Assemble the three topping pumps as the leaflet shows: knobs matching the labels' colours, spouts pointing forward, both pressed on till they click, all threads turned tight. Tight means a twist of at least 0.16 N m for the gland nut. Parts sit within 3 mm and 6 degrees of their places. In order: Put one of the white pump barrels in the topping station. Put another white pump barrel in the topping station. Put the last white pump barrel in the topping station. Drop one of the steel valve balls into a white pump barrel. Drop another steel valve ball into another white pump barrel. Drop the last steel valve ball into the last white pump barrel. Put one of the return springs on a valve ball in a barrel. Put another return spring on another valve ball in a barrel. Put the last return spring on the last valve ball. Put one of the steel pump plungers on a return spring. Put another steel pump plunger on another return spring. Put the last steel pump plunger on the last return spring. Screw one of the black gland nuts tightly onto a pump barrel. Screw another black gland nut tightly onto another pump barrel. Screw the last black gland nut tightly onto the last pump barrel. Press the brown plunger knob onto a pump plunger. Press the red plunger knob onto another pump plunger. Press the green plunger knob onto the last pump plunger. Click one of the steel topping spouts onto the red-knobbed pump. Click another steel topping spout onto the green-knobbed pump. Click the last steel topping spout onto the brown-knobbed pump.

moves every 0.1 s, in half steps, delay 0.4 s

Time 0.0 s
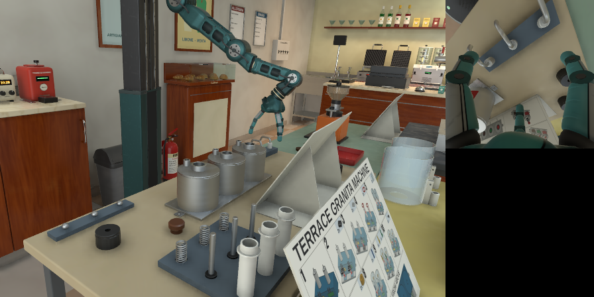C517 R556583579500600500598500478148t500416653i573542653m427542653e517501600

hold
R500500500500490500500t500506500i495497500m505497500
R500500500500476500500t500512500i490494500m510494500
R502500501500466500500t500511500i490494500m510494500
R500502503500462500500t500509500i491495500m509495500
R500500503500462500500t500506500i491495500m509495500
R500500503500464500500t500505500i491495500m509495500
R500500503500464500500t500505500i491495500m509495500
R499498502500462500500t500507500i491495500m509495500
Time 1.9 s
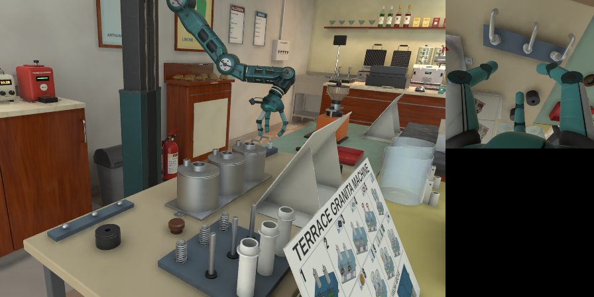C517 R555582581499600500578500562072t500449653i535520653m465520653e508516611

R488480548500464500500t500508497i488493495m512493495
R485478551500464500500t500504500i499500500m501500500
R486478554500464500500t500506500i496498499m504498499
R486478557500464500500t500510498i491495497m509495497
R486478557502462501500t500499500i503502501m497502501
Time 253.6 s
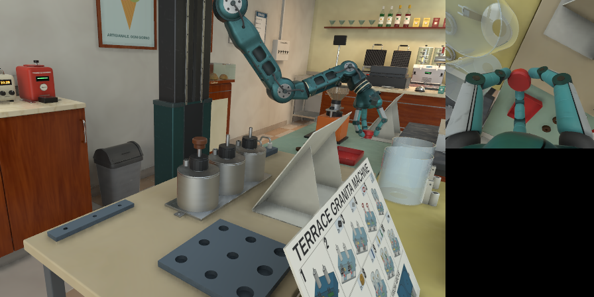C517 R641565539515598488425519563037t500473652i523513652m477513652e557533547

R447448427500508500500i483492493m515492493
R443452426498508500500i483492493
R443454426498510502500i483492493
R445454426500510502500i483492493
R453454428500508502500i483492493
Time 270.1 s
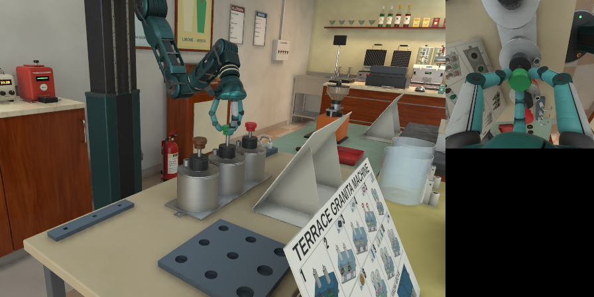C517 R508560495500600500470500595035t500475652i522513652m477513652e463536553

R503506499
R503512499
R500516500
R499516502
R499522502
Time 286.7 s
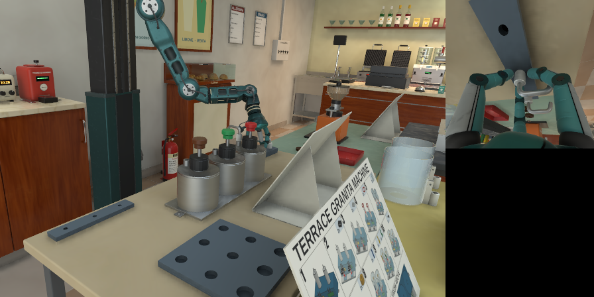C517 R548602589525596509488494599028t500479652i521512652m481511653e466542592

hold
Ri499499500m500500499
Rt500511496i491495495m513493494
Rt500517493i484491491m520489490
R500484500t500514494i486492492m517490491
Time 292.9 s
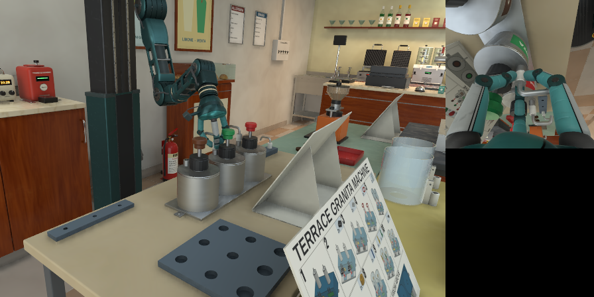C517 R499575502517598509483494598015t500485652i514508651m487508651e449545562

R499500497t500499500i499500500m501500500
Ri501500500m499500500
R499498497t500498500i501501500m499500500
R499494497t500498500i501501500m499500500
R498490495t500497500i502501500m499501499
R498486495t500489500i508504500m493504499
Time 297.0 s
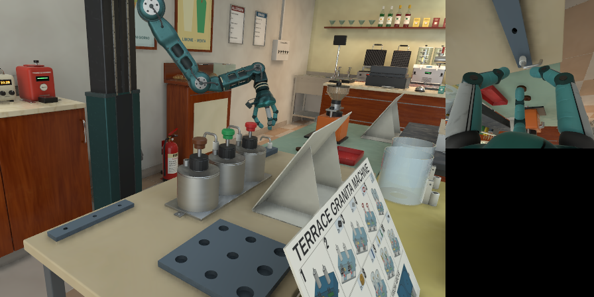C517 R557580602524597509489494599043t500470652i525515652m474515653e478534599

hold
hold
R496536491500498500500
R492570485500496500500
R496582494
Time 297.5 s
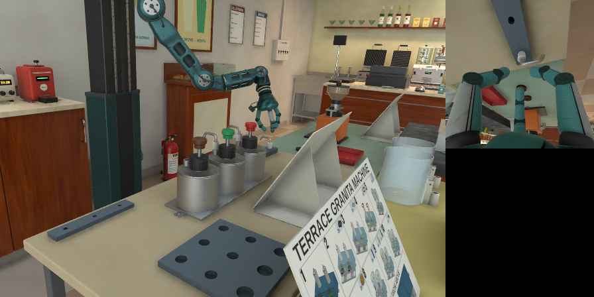C517 R560583604525597509489494599043t500470652i525515652m474515653e480532600

R509572509
R511552514
R506528510
R503510504
hold
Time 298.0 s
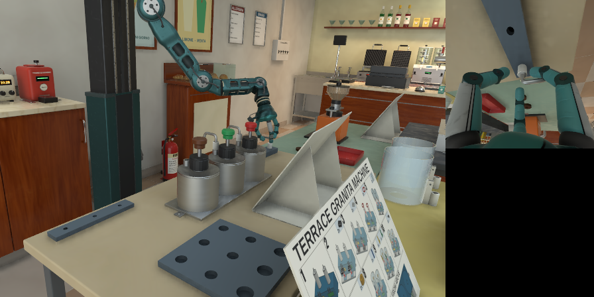C517 R559597603524597509488494599043t500470652i525515652m474515653e479534599

hold
hold
Rt500502500i498499500m503498500
Rt500504500i496498500m505497500
Rt500504500
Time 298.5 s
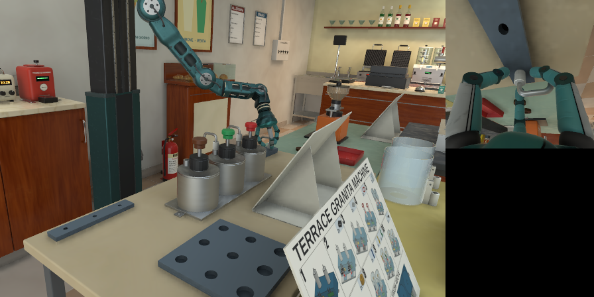C517 R561602605525597509488494599043t500470652i525515652m474515653e482531601

Rt500504500i496498500m505497500
Rt500504500i496497500m505497500
Rt500504500i496498500m505497500
Rt500504500i496497500m505497500
Rt500504500i496497500m505497500
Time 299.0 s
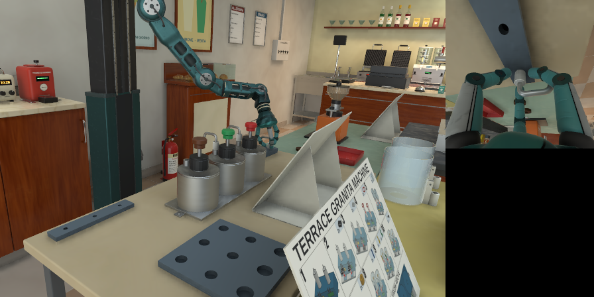C517 R561602605525597509488494599034t500474652i522513652m479512653e482531601

Rt500504500i496497500m505497500
Rt500504500i495497500m505497500
Rt500504500i499500499m501499499
Rt500504498i494496497m507496496
Rt500512494i483490490m518489489
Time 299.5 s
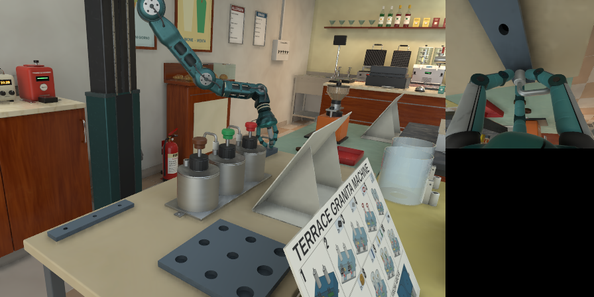C517 R561602605525597509488494599021t500480652i517510653m485508653e482531601

Rt500520489i473484482m527484481
R500494500t500522487i471483479m529484478
R500470500m528484479
R496442498t500521488
R479426489
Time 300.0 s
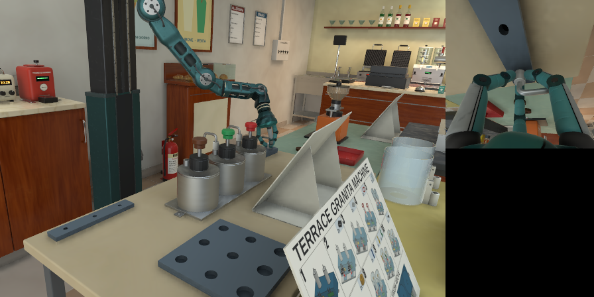C517 R561602605524597509488494599016t500483652i515509652m488507652e482531601

R453424479
R428438469499498502500
R415454460
R410468453
R410476448
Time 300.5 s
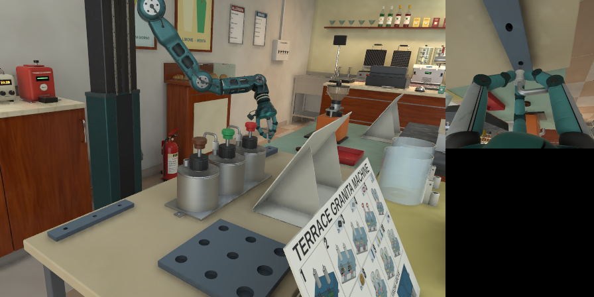C517 R558590603525596509488494599014t500484651i514508652m488507652e478534600

R412480443498498504500
R414480439
R416480436
R418482432501500503500
R421482429
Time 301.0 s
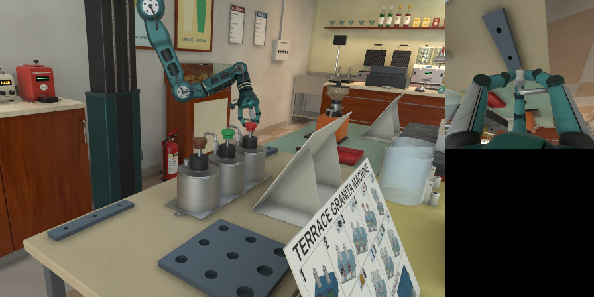C517 R535579591524597509487494599014t500484651i514508652m488507652e460545593

R425480427498498504500
R428480424m527485480
R432480421
R437480420499500502500
R442480415
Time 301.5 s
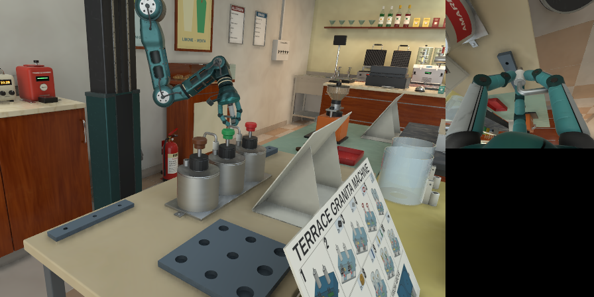C517 R513573573523597509486494599014t500484651i514508652m488507652e442550587

R444480412
R447480409496498503500
R453478407
R458478405
R461480403499500502500
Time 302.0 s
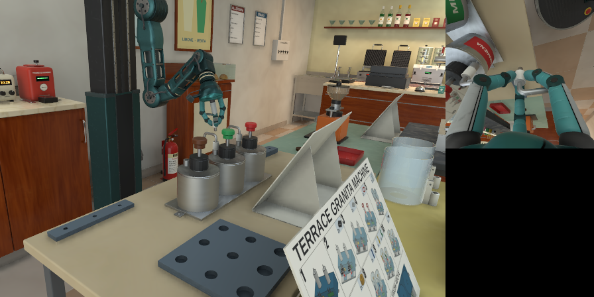C517 R495568551521597509485494599014t500484651i514508652m488507652e433551585

R464480402
R470478400499500502500
R474478400
R479480398496500503500
R482484397
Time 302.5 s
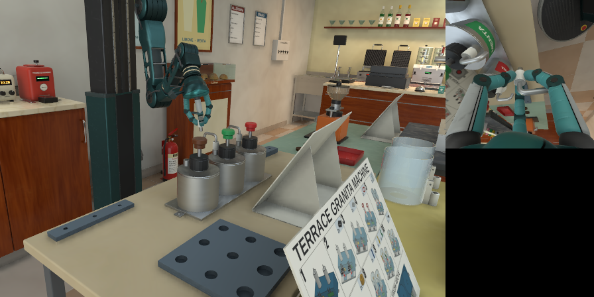C517 R484562525520598509484494598014t500484651i514508652m488507652e438550577

R487488395499498502500
R495494394m527486481
R498508396497500501500
R502524403497500501500
R504542430497500501500
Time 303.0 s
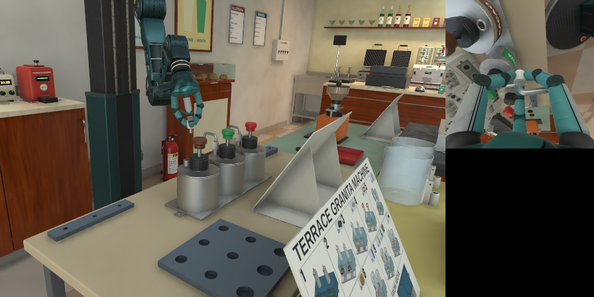C517 R478557497519598509483494598014t500484651i514508652m488507652e443544557

R504554460
R503548486
R501534498
R501518503
Rm527486481
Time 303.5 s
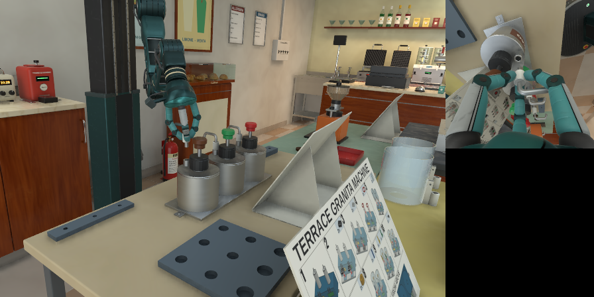C517 R477563473517598509482494598014t500484651i514508652m488507652e445536541

Rm527486481
Ri472483479m527486481
Ri472483479m527486481
R504502502500500504500i472483479m527486481
R504502502502502505500i472483479m527486481
R504506502i472483479m527486481
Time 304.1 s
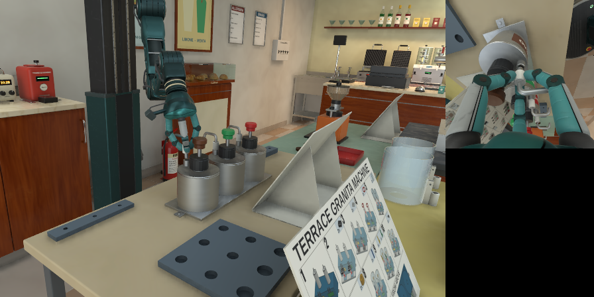C517 R478570472518598508483495598014t500484651i514508652m488507652e444537543

R502508501499500502500i472483479m527486481
R500510500i472483479m527486481
R500510500500500500500i472483479m527486481
Ri472483479m527486481
Ri472483479m527486481
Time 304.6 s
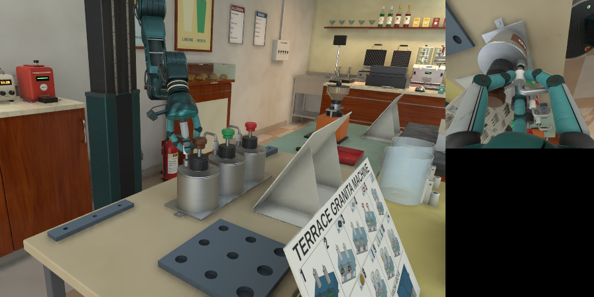C517 R478571472515598509484494598014t500484651i514508652m488507652e445537542

Ri472483479m527486481
Ri472483479m527486482
R500502500i472483479m527486482
R500512500i472483479m527487482
R500524500i472483479m527487481
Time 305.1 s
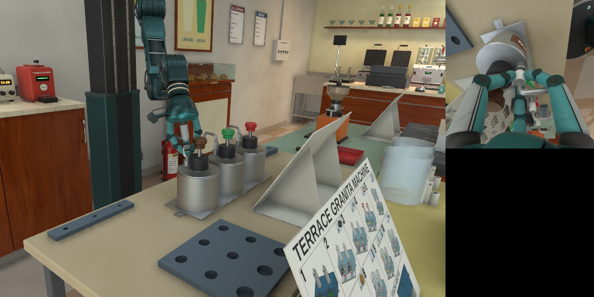C517 R478572472515599508483494598014t500484651i514508652m488507652e445537543

R498526499i472483479m527487481
R500520500i472483479m527487481
R500524500i472483479m527487481
R500528500m527487482
Ri472484480m528484479
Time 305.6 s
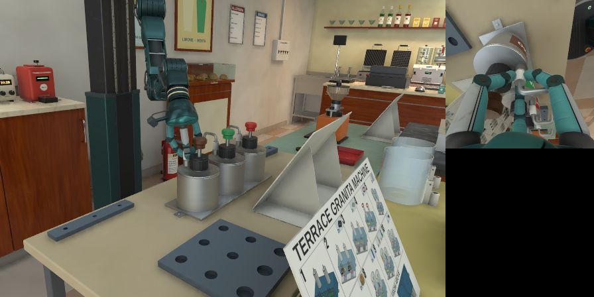C517 R478575473515599508483494598014t500484651i514508652m488507652e445537544

hold
R499514497
R499502497
R499500497
hold
hold
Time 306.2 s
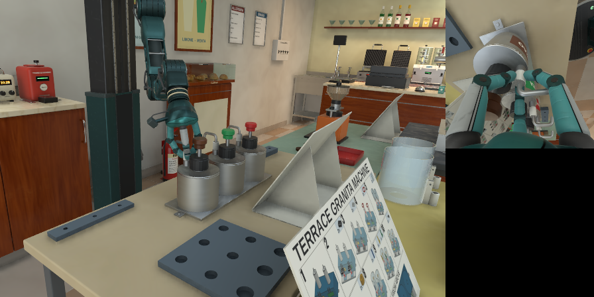C517 R478575473516599507483496599014t500484651i514508651m488507652e445538544

Rt500511495i485491492m515491491
R499500497t500501500i499500500m501500500
R499498497t500499500i501500500m499500500
R499496497t500498500i501501500m499500500
R497492496t500498499i501501499m499500499
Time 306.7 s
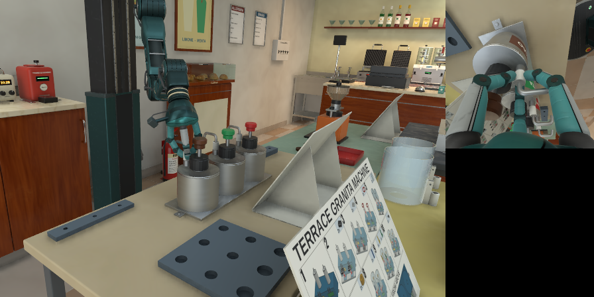C517 R478575473515599508483494598014t500484651i514508652m488507652e445538544

R498488495t500497499i502501499m499501499
R496484494t500490501i507504500m491505499
R496480496t500485501i512507500m485509498
R493472492t500489501m485509499
R494462490t500494500i507504500m492505500
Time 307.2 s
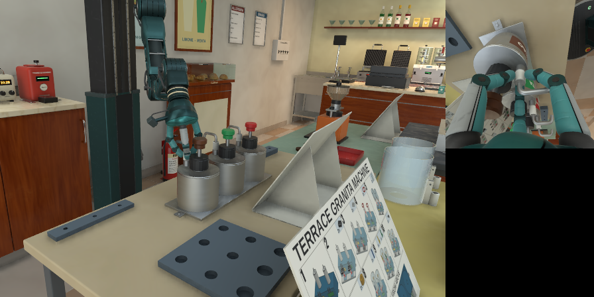C517 R478574472515599508483494598020t500482651i516509652m485509653e445537544

R496454494m498501501
R496450500499500502500
R482444513498504499500
R466440528499508497500m501499500
R451444536501508498500
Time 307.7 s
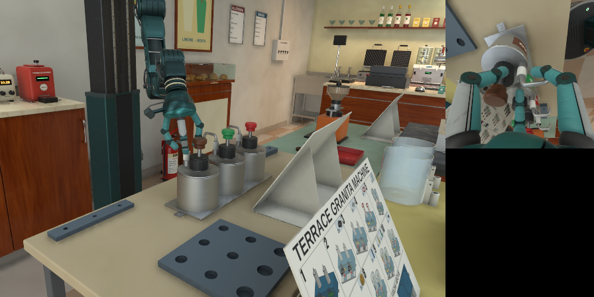C517 R477568470515599508483494598050t500468652i528516652m470518652e445535540

R445452538501508498500
R454464533502506496500
R464474527503506499500
R479486514
hold
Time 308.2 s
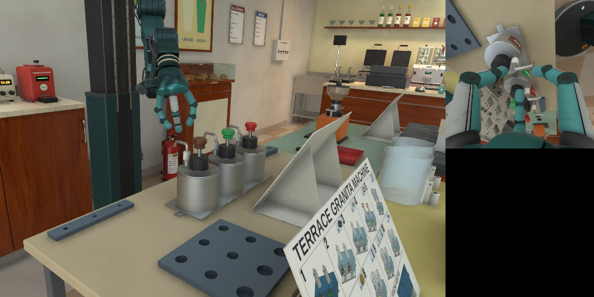C517 R470553475516598506488496599050t500467652i529517652m471517652e443535539

hold
hold
hold
hold
hold
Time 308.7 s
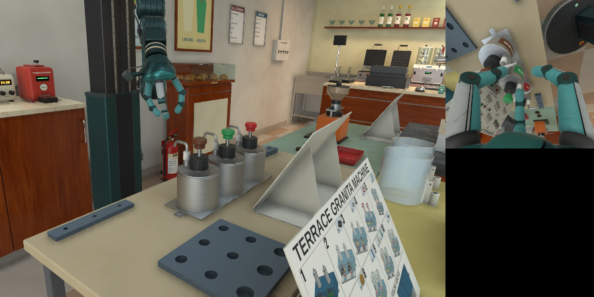C517 R462546480518598506492496600050t500467652i529517652m471517652e440536540

hold
hold
hold
hold
hold
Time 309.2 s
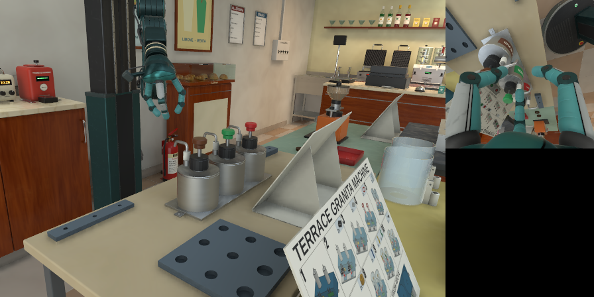C517 R462547480517598506492495600050t500467652i529517652m471517652e440536539

hold
hold
hold
hold
hold
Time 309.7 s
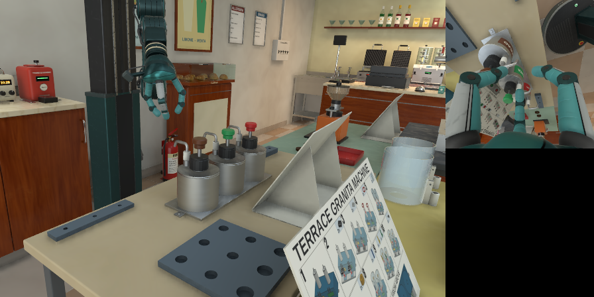C517 R462547480517598506492495600050t500467652i529517652m471517652e440536539

done
